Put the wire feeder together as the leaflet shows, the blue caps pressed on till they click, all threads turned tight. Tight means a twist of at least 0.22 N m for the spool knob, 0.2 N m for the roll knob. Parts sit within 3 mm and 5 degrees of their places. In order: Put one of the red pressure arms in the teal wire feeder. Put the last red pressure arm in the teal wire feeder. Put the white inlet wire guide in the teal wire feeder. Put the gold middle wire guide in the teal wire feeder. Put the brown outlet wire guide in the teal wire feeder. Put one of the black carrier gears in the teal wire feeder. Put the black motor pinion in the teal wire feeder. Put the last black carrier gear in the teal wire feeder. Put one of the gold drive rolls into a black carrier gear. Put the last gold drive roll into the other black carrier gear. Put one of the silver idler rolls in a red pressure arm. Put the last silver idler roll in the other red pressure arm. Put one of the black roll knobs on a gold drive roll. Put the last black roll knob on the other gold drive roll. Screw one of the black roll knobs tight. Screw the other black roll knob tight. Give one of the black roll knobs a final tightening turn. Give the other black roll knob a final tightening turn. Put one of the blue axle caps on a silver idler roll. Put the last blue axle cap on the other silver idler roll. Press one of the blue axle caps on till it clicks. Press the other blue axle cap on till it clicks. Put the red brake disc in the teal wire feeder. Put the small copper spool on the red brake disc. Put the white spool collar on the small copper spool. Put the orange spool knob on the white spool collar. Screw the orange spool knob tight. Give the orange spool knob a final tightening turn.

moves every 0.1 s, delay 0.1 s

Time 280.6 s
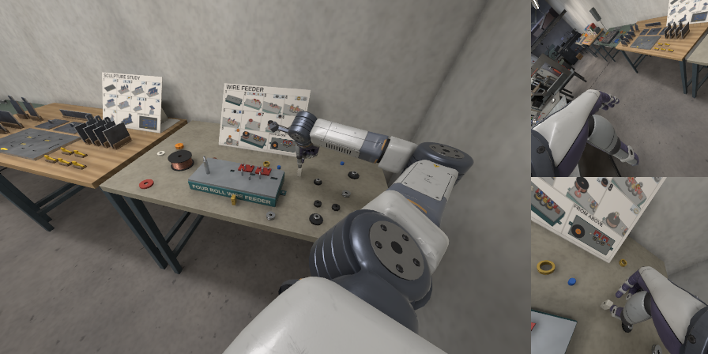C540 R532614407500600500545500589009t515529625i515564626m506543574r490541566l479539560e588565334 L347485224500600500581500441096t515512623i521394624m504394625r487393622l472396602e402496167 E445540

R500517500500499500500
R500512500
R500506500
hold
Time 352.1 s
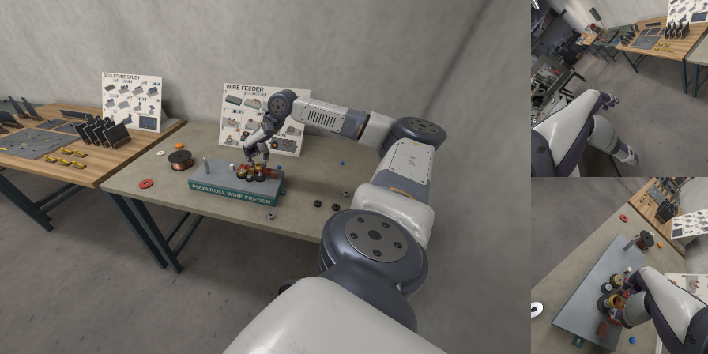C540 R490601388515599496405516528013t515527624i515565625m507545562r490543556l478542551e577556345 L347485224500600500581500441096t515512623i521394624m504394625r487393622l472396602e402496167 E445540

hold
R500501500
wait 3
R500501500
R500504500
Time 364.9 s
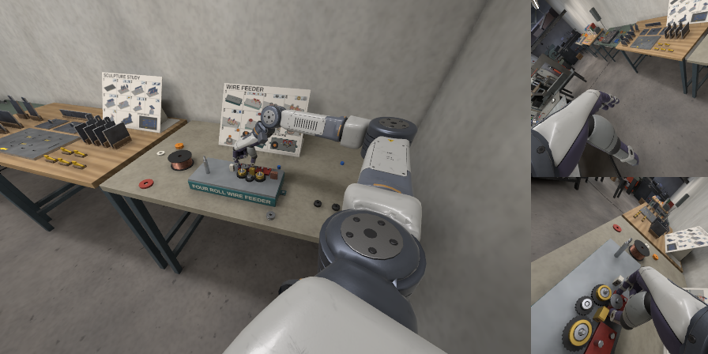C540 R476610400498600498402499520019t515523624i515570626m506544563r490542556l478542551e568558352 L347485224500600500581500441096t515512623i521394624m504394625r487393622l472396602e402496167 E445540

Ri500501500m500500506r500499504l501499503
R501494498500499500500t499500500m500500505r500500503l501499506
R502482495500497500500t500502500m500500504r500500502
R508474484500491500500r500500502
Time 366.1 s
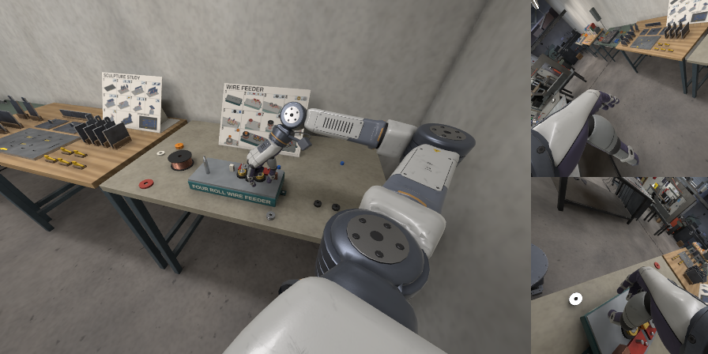C540 R495604362500600500408500461022t515522624i515573626m506544574r490540566l479539559e588556334 L347485224500600500581500441096t515512623i521394624m504394625r487393622l472396602e403496167 E446540

R513523475499490500500
R507519488e503502496
R502514495
R500508499
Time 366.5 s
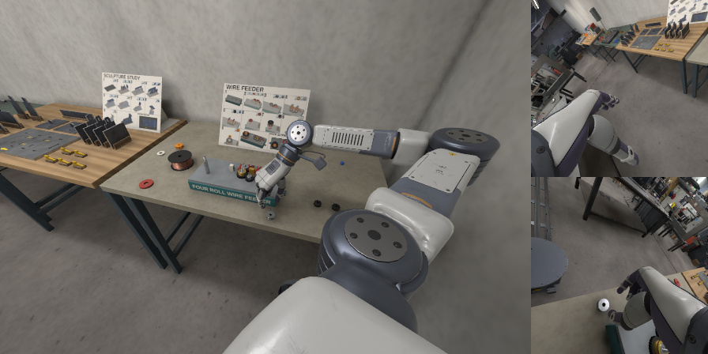C540 R500612353500600500413500450022t515522624i515573626m506544574r490540566l479539559e591555331 L347485224500600500581500441096t515512623i521394624m504394625r487393622l472396602e403496167 E445540

hold
R500501500500499500500
hold
hold
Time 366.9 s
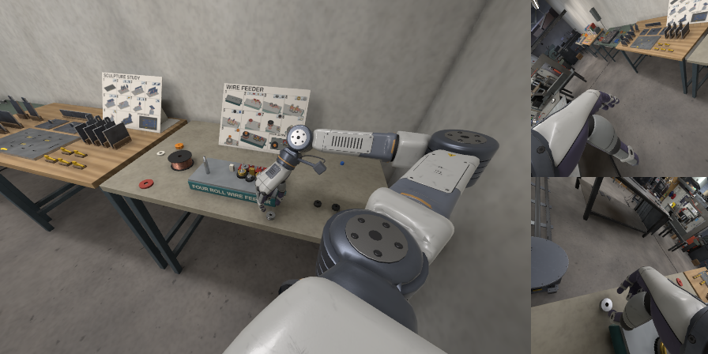C540 R500614353500600500414500450022t515522624i515573626m506544574r490540566l479539559e591556331 L347485224500600500581500441096t515512623i521394624m504394625r487393622l472396602e403496167 E445540

hold
R501509499t500498500i500502500
R502518499
R501523499500501499500
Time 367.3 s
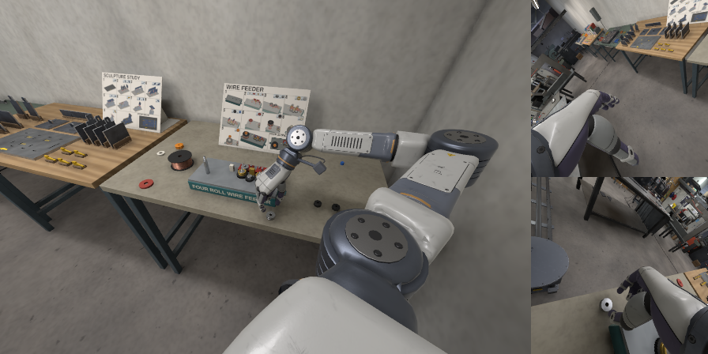C540 R500615353500600500414500449022t515521624i515573626m506544574r490540566l479539559e591556331 L347485224500600500581500441096t515512623i521394624m504394625r487393622l472396602e403496167 E445540

R501522500
R500517500
R500511500
hold
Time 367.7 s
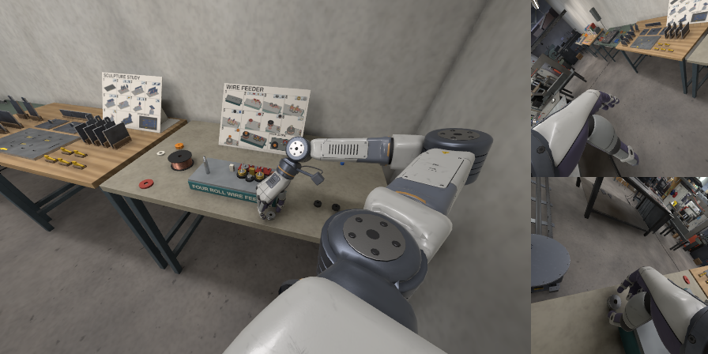C540 R500624352501600500413500450024t515520624i515574626m506544574r490540566l479539559e589555333 L347485224500600500581500441096t515512623i521394624m504394625r487393622l472396602e403496166 E445540

hold
hold
R500500500t500505500i500494499
hold
Ri500495500
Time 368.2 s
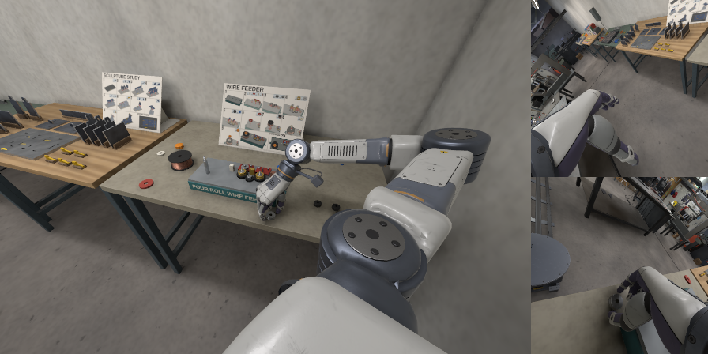C540 R500624352501600500413500450023t515521624i515573625m506544574r490540566l479539559e589555333 L347485224500600500581500441096t515512623i521394624m504394625r487393622l472396602e403496167 E445540

Rt500504500i500497500
Ri500497500
Rt500504500i500496500
Rt500503499i500496499
Rt501512497i501488497m500500498r500500498l500501498
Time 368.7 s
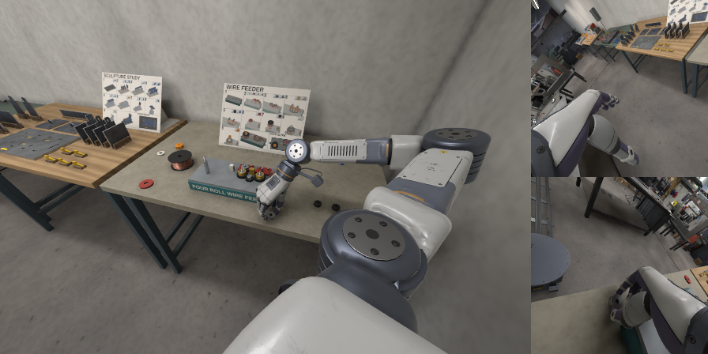C540 R500624352501600500413500450015t515526624i515568626m506544574r490540566l479539559e589555333 L347485224500600500581500441096t515512623i521394624m504394625r487393622l472396602e403496167 E445540

Rt502520494i503480494m500500497r500500497l501500497
Rt502521493i503479493m500500497r500500497l501500497
R500492501500501500500t502522493i503479493m500500497r500500497l501500497
R500479502500505500500m500500497r500500497
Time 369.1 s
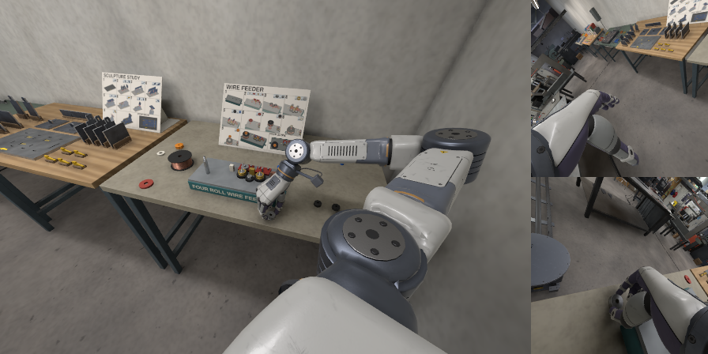C540 R500624352501600500413500451012t515528624i515566625m507544570r490540563l479539556e590555332 L347485224500600500581500441096t515512623i521394624m504394625r487393622l472396602e403496166 E445540

R498463513500513500500i503479493m500500497r500500497l500500498
R495453529500523500500t501515496i502485496m500500497r500500497l500500498e505502494
R491452547500532500500t501512497i502488497m500500497l500500498
R489461561500538500500t501515496i502485496m500500497r500501497l500501498
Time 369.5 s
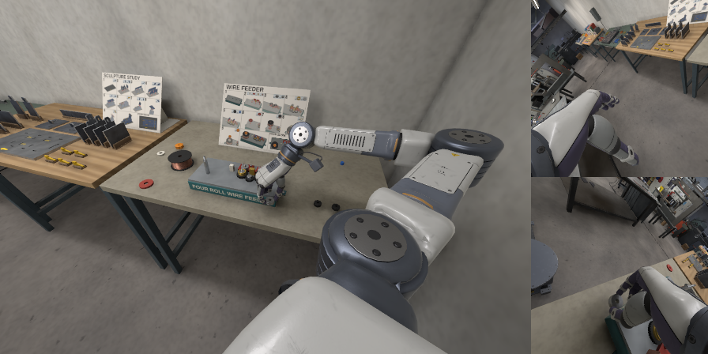C540 R499607362501600500403501476013t515527624i515567625m507544566r490540559l479539553e591555331 L347485224500600500581500441096t515512623i521394624m504394625r487393622l472396602e402495167 E445540

R487473568500538500500t501517495i502482494m500500497
R488485567500534501500t501519494i503480493l500501499
R489495557501526501500t501522493i503478492m500501498r500501499l500501499
R493503542501517500500
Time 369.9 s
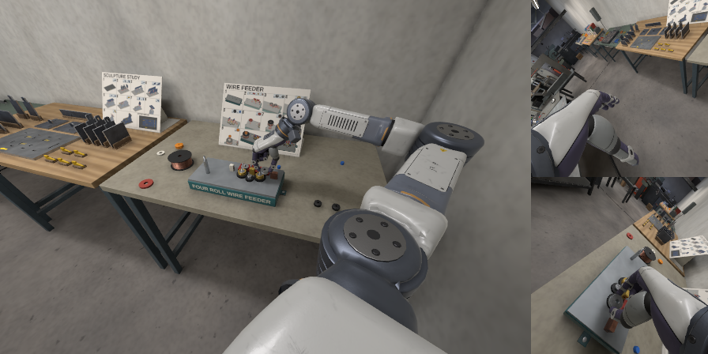C540 R494600387500600499402500521013t515527624i515566625m507544563r490541557l479541552e585555338 L347485224500600500581500441096t515512623i521394624m504394625r487393622l472396602e403495167 E446540

R495507526501509499500i504479493r499501499l500501499
R498508514r499502499
R499507506t501518495i503482495
Rt501511497i501489497
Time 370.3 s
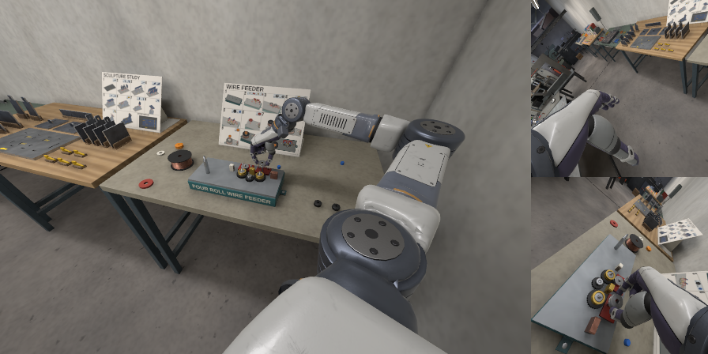C540 R493602395500600500404501529013t515528624i516566625m507545563r490543556l478542551e582555341 L347485224500600500581500441096t515512623i521394624m504394625r487393622l472396602e403495167 E446540

Rt501509498i501491498
hold
hold
hold
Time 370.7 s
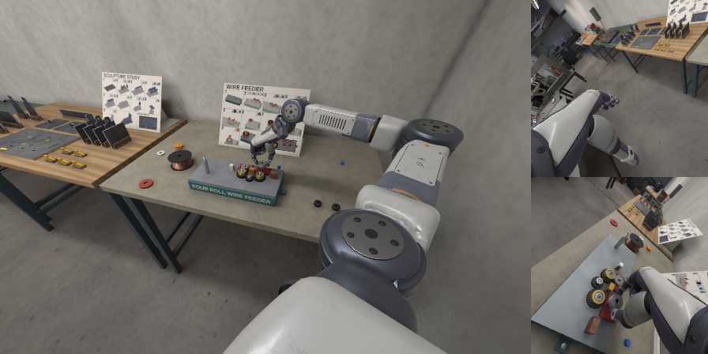C540 R493603395500600500404500528014t515527624i516567625m507545563r490543556l478542551e582555341 L347485224500600500581500441096t515512623i521394624m504394625r487393622l472396602e403495167 E445540

R500501500500500501500
R501503499499500503500
R501505499499500503500
R501506499
R500506500
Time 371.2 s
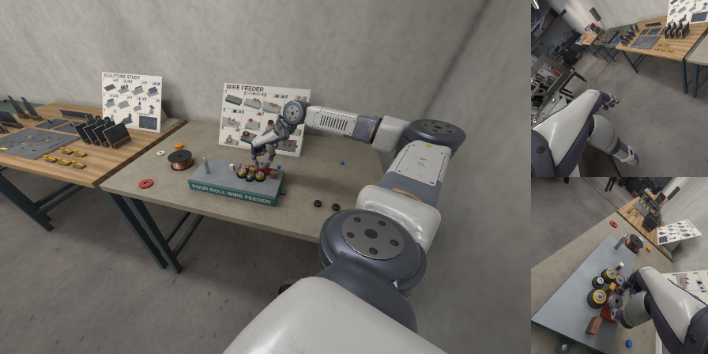C540 R493604395498600499404498528014t515527624i516567625m507545563r490543556l478542551e582555340 L347485224500600500581500441096t515512623i521394624m504394625r487393622l472396602e403495167 E446540

R500507500
R500506500
R500506500
R500506500
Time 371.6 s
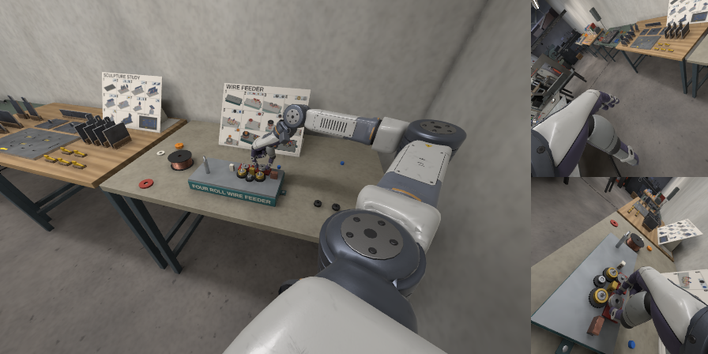C540 R493607395497600499404498529014t515527624i516567625m507545563r490543556l478542551e582555340 L347485224500600500581500441096t515512623i521394624m504394625r487393622l472396602e403495167 E445540

R500506500
R500506500
R500506500
R500505500
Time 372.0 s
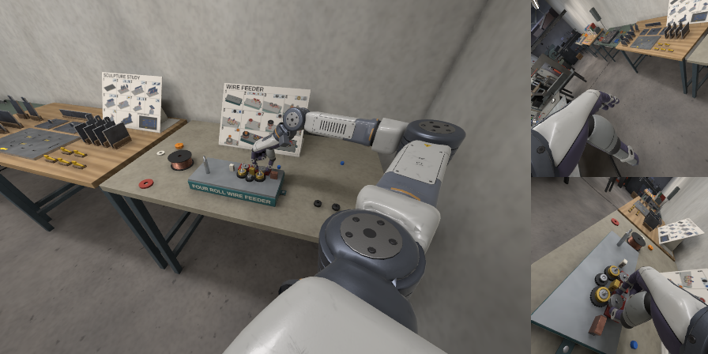C540 R493609395497600499404498528014t515527624i516567625m507545563r490543556l478542551e582555340 L347485224500600500581500441096t515512623i521394624m504394625r487393622l472396602e403495167 E445540

hold
hold
Rt501507499i500493498
Rt500502500i500497500
Rt500499500i500501500
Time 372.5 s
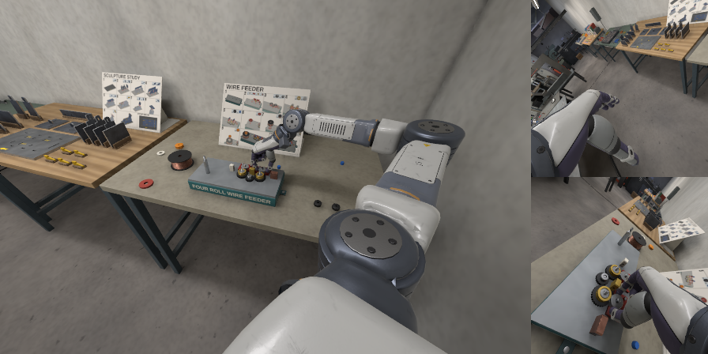C540 R493610395497600499404498529014t515527624i516567625m507545563r490543556l478542551e582555340 L347485224500600500581500441096t515512623i521394624m504394625r487393622l472396602e403495167 E445540

Rt500497500i501503500
Rt500496500i501504500
hold
hold
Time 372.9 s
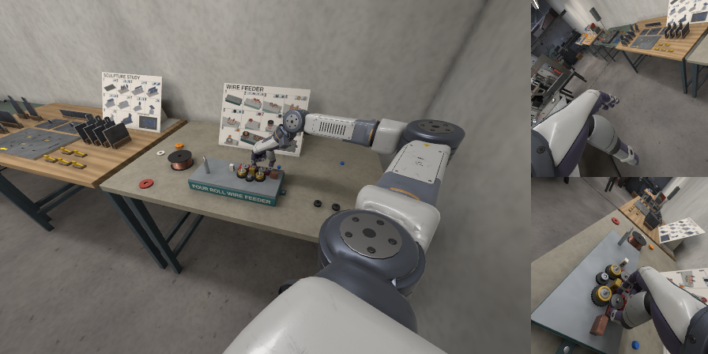C540 R493610395497600499404498529019t515524624i516571626m507545563r490543556l478542551e582555340 L347485224500600500581500441096t515512623i521394624m504394625r487393622l472396602e403495167 E445540

hold
R500498499
R502486498500498500500
R507474496500496500500
R522467487500492500500e515502486
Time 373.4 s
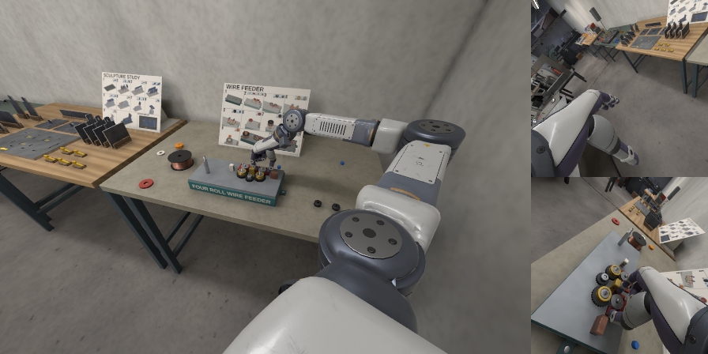C540 R494608394498600499404498528021t515522624i517571626m507545563r490543556l478542551e582555340 L347485224500600500581500441096t515512623i521394624m504394625r487393622l472396602e403495167 E445540

R539470477500488499500i499500500m500499504r500499502l500499501
R554483468500484499500m500498507r500498506l501498506
R562498463500482499500m500498507r500499505l500499504
R564511462500481499500m500500506r500499503l500499503e533505452
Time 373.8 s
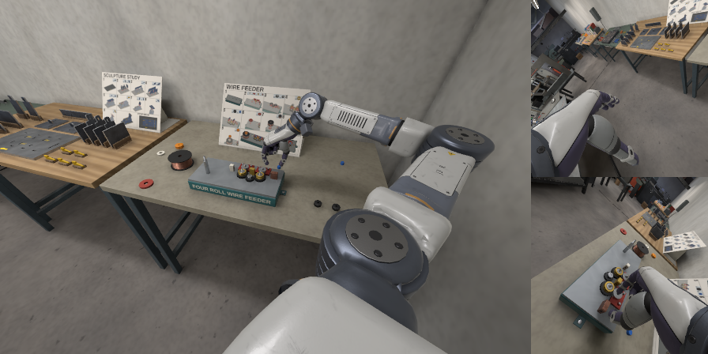C540 R510598385499600500401499510020t515522624i516572626m507543568r490541560l478540554e594555326 L347485224500600500581500441096t515512623i521394624m504394625r487393622l472396602e403495167 E445540

R562519463500481499500m500501505r500500502l500500502e528507453
R558526465500483499500r500500502e521509456
R550528470500486499500r500500502l501500502
R537526478499490499500r500500502
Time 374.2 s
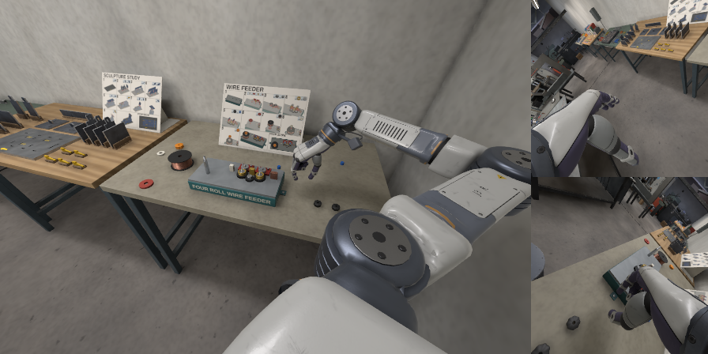C540 R533605371500600500401500487021t515522624i516572626m507544574r490541563l478540557e603558309 L347485224500600500581500441096t515512623i521394624m504394625r487393622l472396602e403496167 E445540

R523521486499494500500r500500502l500500502
R512516493r500500502l500500502
R505511497
R501506499500500499500r500499501
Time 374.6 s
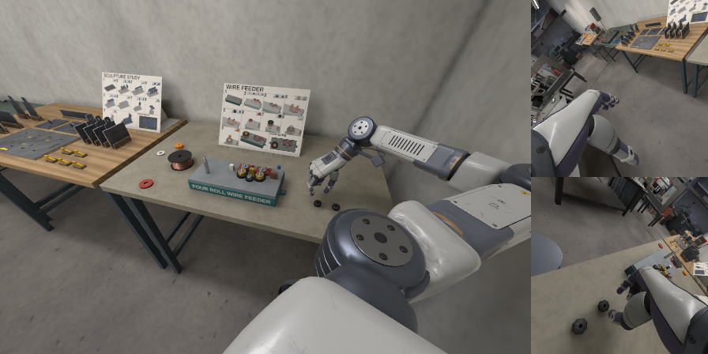C540 R541613365499600500402499480021t515522624i516572626m507544574r490541565l478540559e605559304 L347485224500600500581500441096t515512623i521394624m504394625r487393622l472396602e403495167 E445540

hold
hold
hold
hold
R501509500
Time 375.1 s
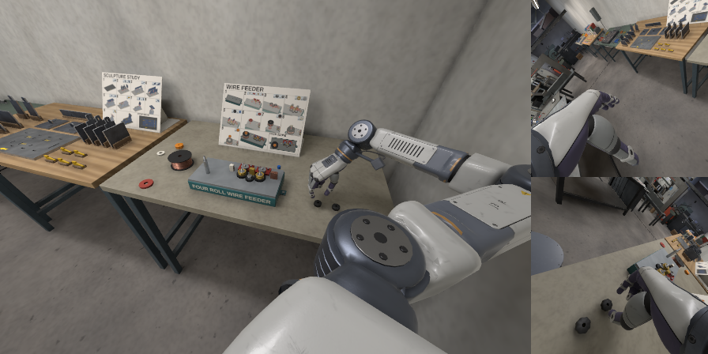C540 R541614365500600500402500480021t515522624i516572626m507544574r490540566l478540559e605559304 L347485224500600500581500441096t515512623i521394624m504394625r487393622l472396602e403495167 E445540

R502518499
R502523499500501501500
R501522499
R500517500
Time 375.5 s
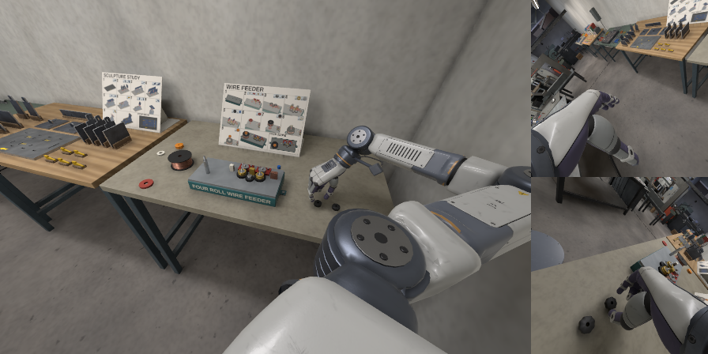C540 R542620365500600500402499480021t515522624i516572626m507544574r490540566l478540559e605560304 L347485224500600500581500441096t515512623i521394624m504394625r487393622l472396602e403495167 E445540

R500511500
R500505500
hold
hold
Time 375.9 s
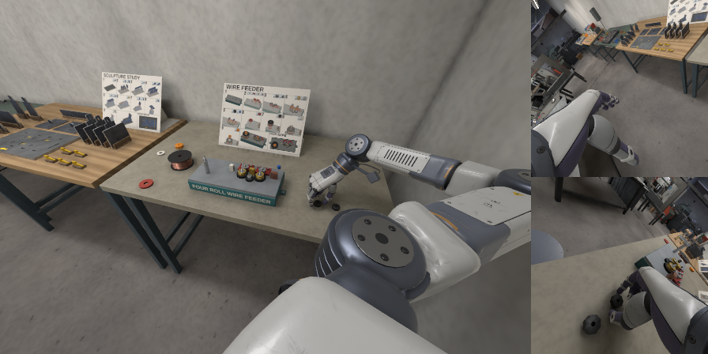C540 R542624365499600500402499481021t515522624i516572626m507544574r490540566l478540559e605561304 L347485224500600500581500441096t515512623i521394624m504394625r487393622l472396602e403495167 E445540

Rt500505500i499494500
hold
Rt500505500i500494500
Rt500504500i500493500
Rt500504500i501493500
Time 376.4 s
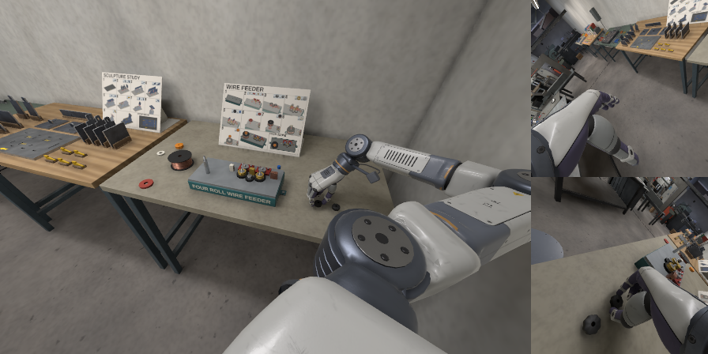C540 R542624365499600500402499481013t515527624i515566626m507544574r490540566l478540559e605561304 L347485224500600500581500441096t515512623i521394624m504394625r487393622l472396602e403495167 E445540

Ri501495498
Rt501510497i502490496m500500498r500500498l501500498
Rt502517495i503485494m500500497r500500497
R500498500t502518494i502484494m500500497r500500497l501500497
